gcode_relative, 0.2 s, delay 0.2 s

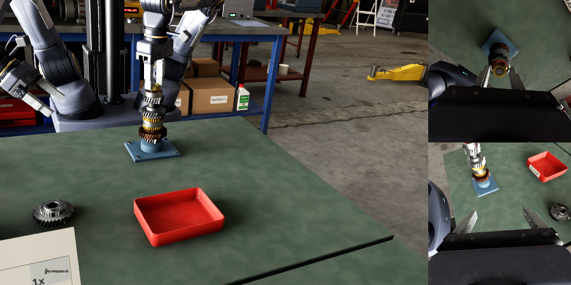R 442 -263 971, 26 72 -64, 94 -34 0, 105. L 452 4 1015, 0 0 -100, 60 -80 0, 43. Base. Camera 1486 -346 1362, -79 43 -43, 43 90 10

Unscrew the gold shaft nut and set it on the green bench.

T2 G91 G1 X0.3 Y0.7 Z0.5 A-0.4 B-0.2 C-7.9 S3.3
